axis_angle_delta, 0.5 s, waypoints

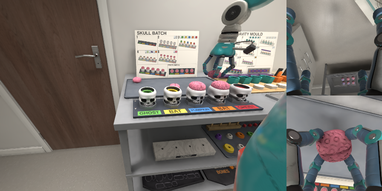R 255 -602 92, 0 0 -100, 93 36 0, 46, tips 0 -29 122, 29 0 123, 0 30 122, -29 0 123. L 396 371 265, 0 0 -100, 0 -100 0, 126, tips 0 73 123, 73 0 123, 0 -73 123, -73 0 123. Base. Head -41 29. Camera 144 -60 214, 66 -58 -48, -66 -75 0

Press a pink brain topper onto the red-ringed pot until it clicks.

right position: -9.0 3.2 0.9; rotation: 0.01 0.00 1.00 54.1; gripper: 3.1; thumb: 0.0 1.3 -0.5; index: -1.9 0.0 -0.8; middle: 0.0 -1.8 -0.7; ring: 1.9 0.0 -0.7
left position: 0.0 0.0 0.0; rotation: 0.44 0.85 -0.29 0.1
base: 0.0 0.0 0.0
